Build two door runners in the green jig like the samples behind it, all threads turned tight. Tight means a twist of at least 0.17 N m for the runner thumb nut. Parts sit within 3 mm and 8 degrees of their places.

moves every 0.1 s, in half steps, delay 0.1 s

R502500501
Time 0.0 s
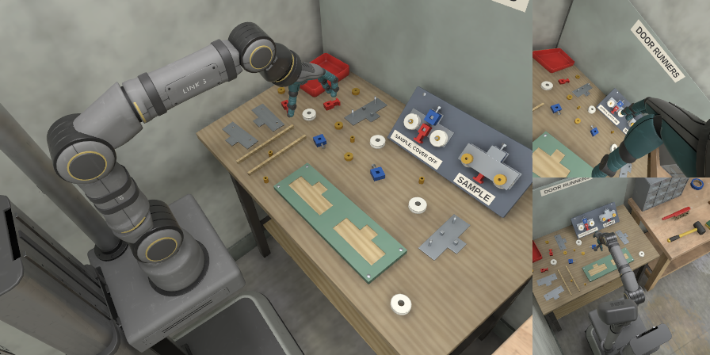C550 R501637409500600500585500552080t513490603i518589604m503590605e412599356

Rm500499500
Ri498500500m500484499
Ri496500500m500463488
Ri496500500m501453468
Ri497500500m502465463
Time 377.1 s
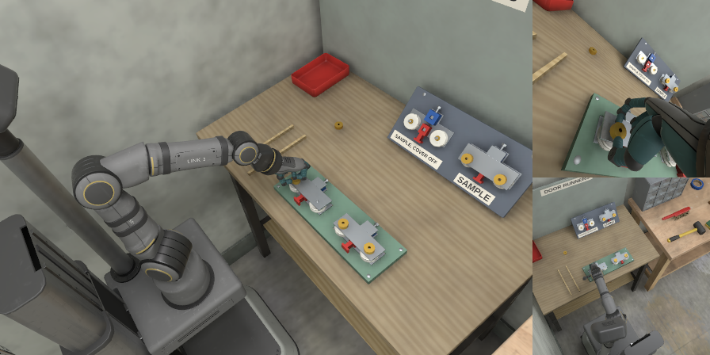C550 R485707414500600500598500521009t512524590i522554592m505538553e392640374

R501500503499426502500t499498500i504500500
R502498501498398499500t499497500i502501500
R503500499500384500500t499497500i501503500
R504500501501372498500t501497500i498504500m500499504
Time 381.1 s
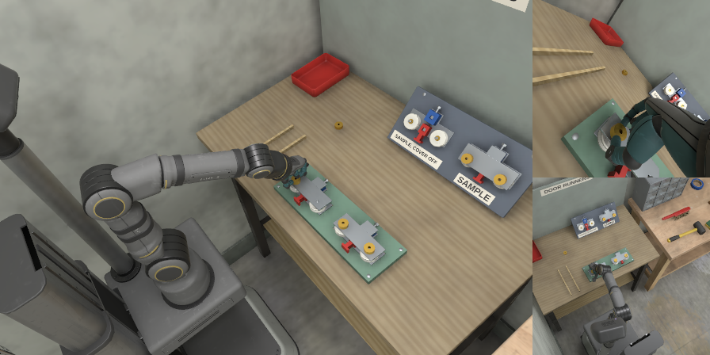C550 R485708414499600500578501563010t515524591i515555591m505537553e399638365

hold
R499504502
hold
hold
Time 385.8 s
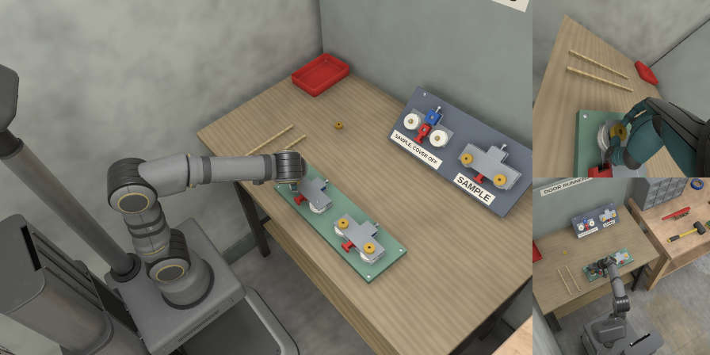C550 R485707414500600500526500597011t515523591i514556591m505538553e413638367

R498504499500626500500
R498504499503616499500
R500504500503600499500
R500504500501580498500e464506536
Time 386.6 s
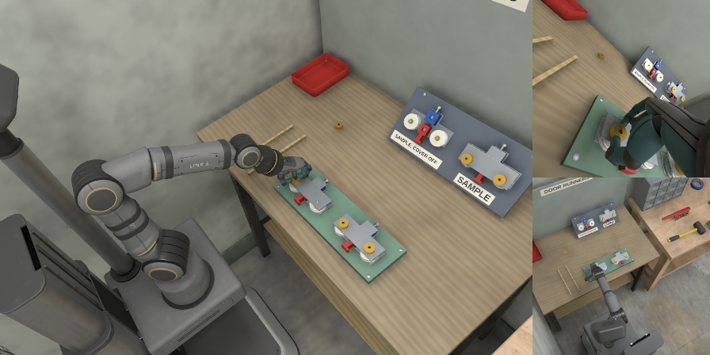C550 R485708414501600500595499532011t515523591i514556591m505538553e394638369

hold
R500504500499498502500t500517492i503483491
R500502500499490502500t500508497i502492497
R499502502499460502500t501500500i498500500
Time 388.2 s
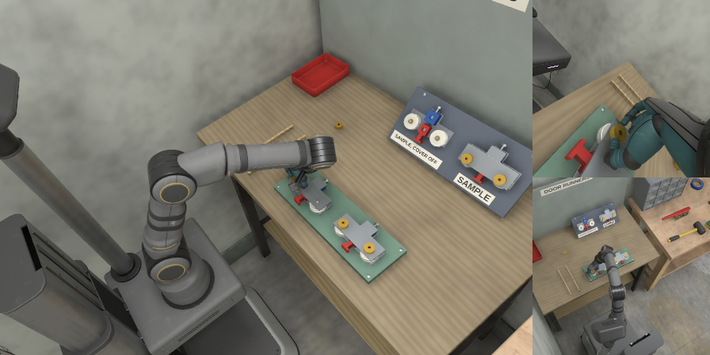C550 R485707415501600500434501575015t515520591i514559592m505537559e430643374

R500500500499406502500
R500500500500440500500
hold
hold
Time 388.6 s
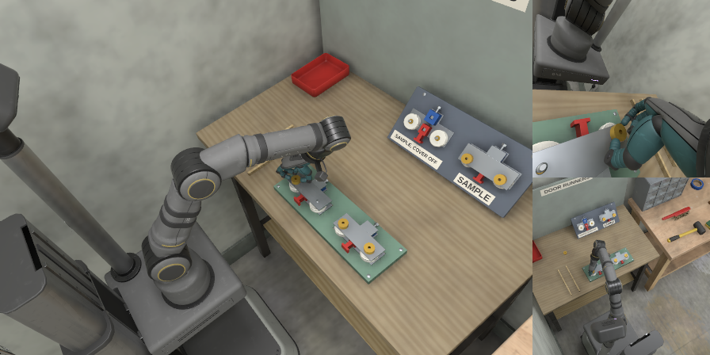C550 R485707415500600500406500534015t514520591i514559592m505536562e439649379

R501500498500498500500
hold
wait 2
Rt501505500i501495500
hold
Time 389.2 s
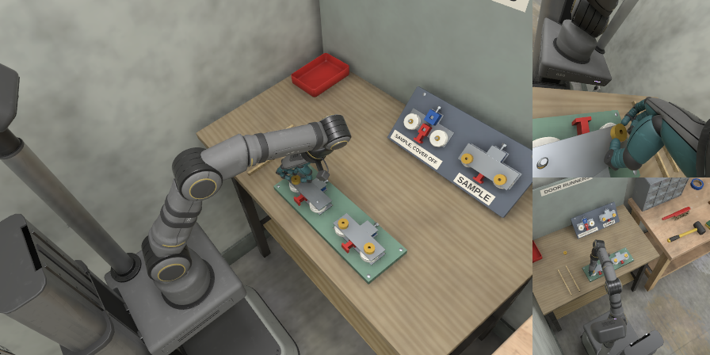C550 R485708414500600500405500532015t514520591i514559592m505536562e440649379

Ri501495500
Rt500505497i501494497
Rt501513494i502487493m500500498
Rt502521489i504481488m500500497
R500498500500504500500t502521489i504481488
R500498500500516500500t502519490i504482489m500500497
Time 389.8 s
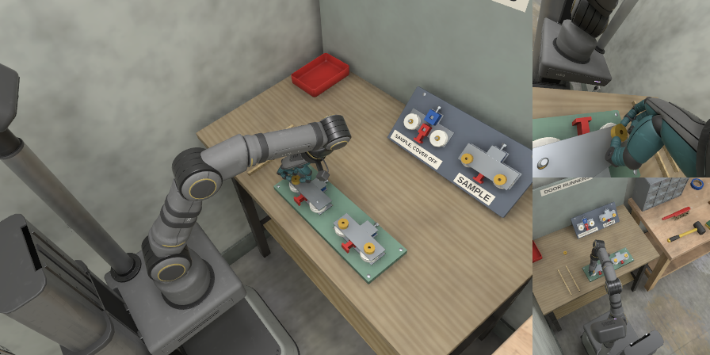C550 R485708414500600500405500532010t514523591i514555592m505537560e440649379

R500500500500534500500t502515493i503485493
R500500500500558500500t501512495i502488495m500500497
R500502500500578500500t502512495
R500502500500590500500m500500497
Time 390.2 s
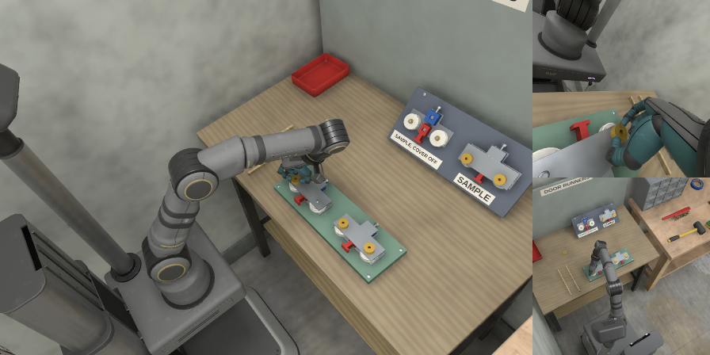C550 R485708414501600500412500547010t514523591i515555592m505537557e438647378

R502504501502594501500t502513494i502488494
R502504501501596503500m500500498
R503502499501590503500t502515493i502487493m500501498
R501502498499576502500t503517492i503484492
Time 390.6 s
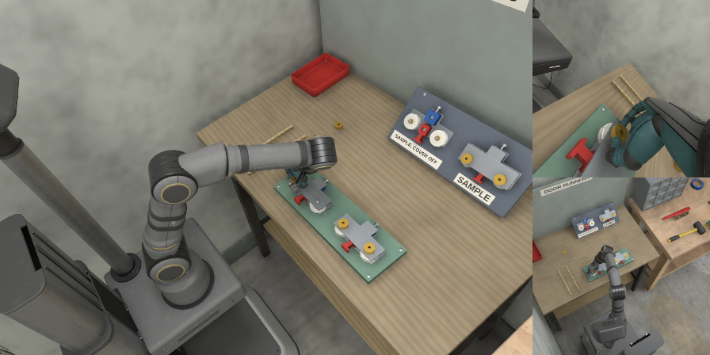C550 R485708415501600500447500585010t514523591i514555591m506537554e429642373

R501502498500556500500t503519491i503482490
R500502500500532500500t504522489i504480488
Rt504524487i504479486
Rt506525486i502478485
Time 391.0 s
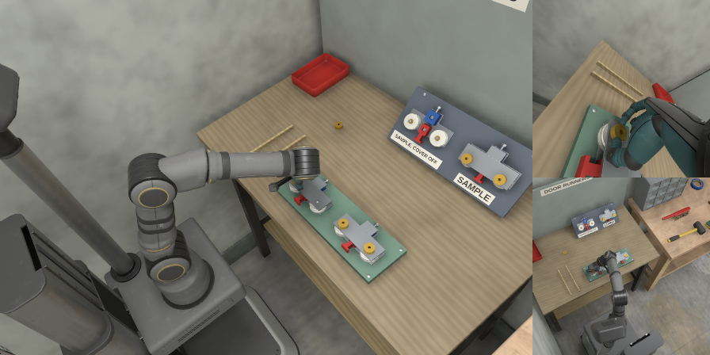C550 R485708414500600500481500598010t512523591i518555592m505538553e421639370

hold
hold
R502504501500526500500
R502504501500554500500
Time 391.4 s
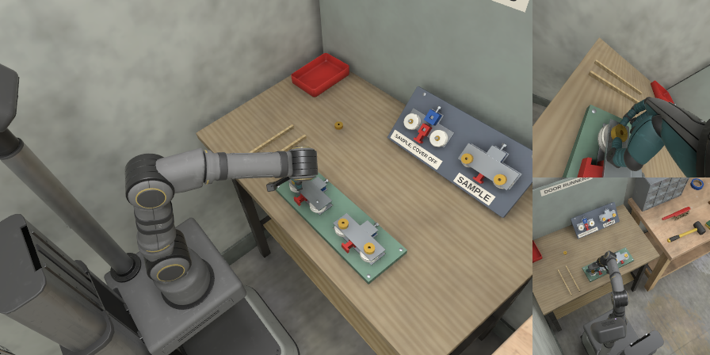C550 R485708414500600500483500599010t512523591i515555592m505538553e420639370

R503504499500576500500
R501504498500578500500
R501504498500556500500
R501504498500532500500
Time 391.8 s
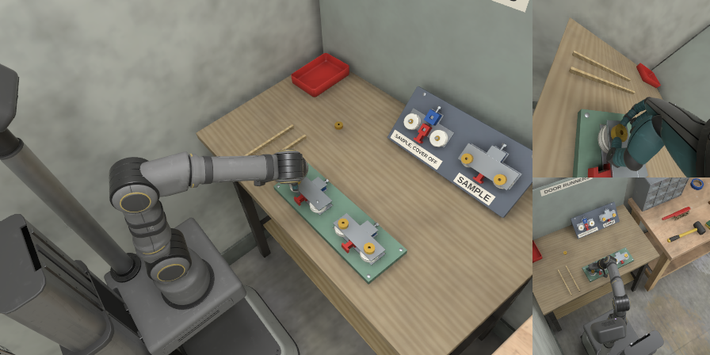C550 R485708414500600500518500598010t513523591i515555592m505538553e412638367

hold
hold
hold
R500504500500498500500
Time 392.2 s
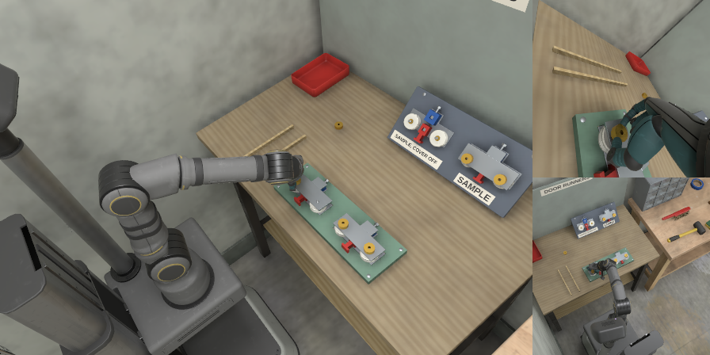C550 R485708414500600500532500595010t513523591i515555592m505538553e409637366

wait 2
R502504501500522500500
R502504501500544500500
R500504500500562500500
R500502500500566500500
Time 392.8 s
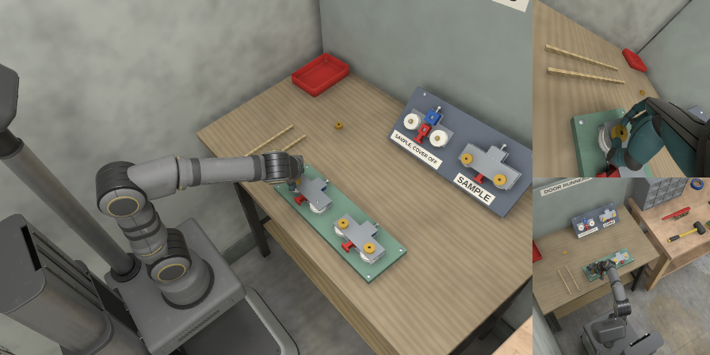C550 R485708414500600500541500591010t513523591i515555592m505538553e407637365

R500502500500548500500
hold
R503502499500510500500
hold
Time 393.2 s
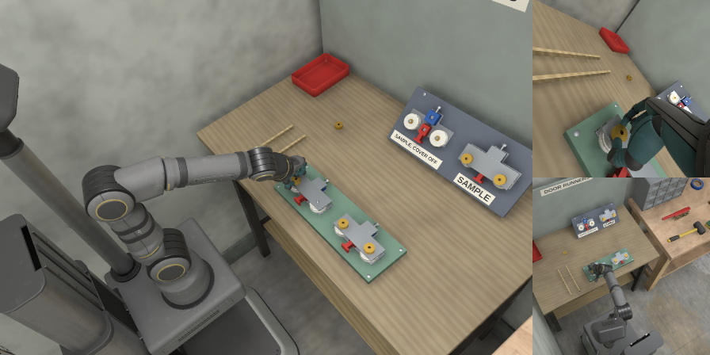C550 R485708414500600500566500575010t512523591i515555592m505538553e401637364

hold
hold
R501504498500526500500t508524486i505478486
R501504498500548500500
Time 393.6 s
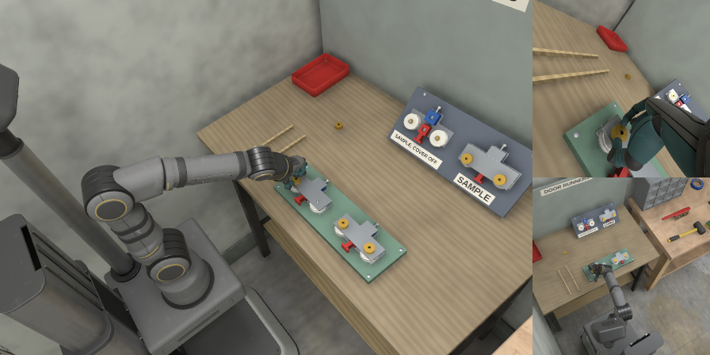C550 R485708414500600500567500574010t512523591i515555592m505538553e401637364

R501504498498548499500
hold
hold
Ri505479486
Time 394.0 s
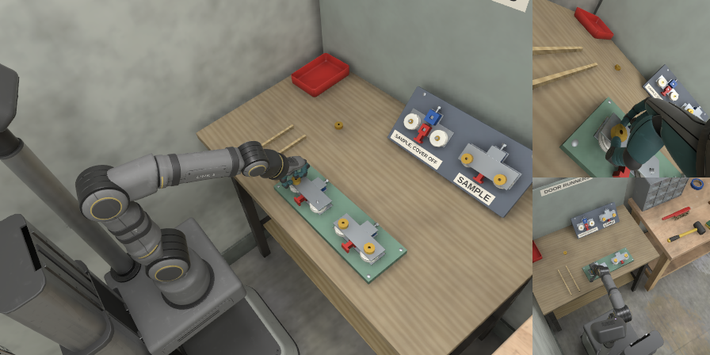C550 R485708414500600500582500557011t514523591i514555592m505538553e398638364

hold
hold
R500504500499520502500
R500504500499542502500
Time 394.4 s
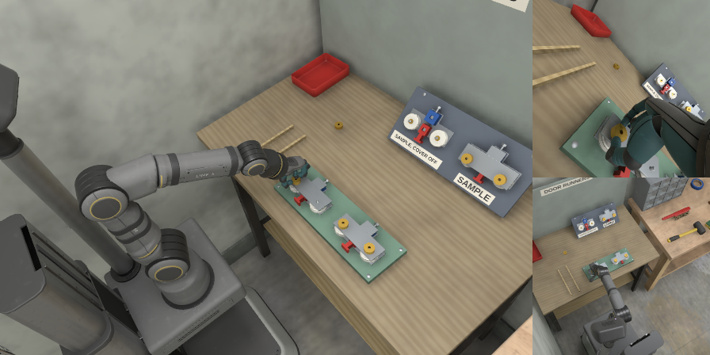C550 R485708414501600500583500556011t514523591i514555592m505538553e398638365

R500504500500560500500
R501504498500564500500
R501504498498548499500
hold
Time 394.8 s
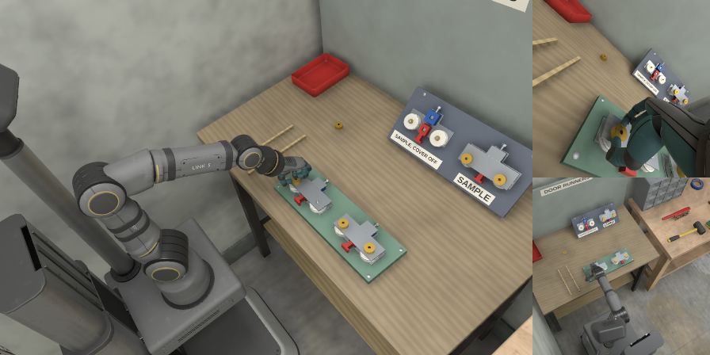C550 R485708414500600500595500531010t513523591i514555592m505538553e395638368

hold
hold
hold
R500504500500500500500
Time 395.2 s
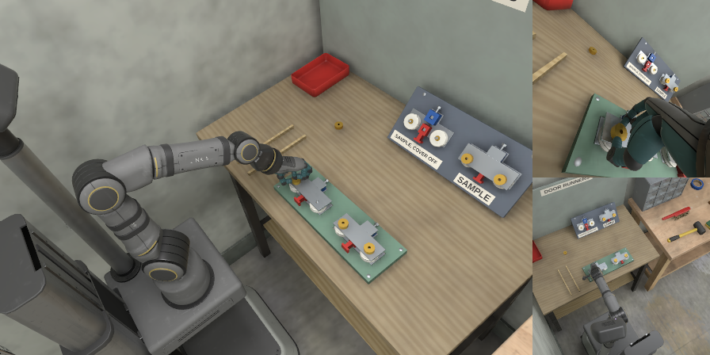C550 R485708414500600500598500520010t513523591i514555592m505538553e395638369

hold
hold
hold
R502500501500500500500
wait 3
Rt505515493i503486493
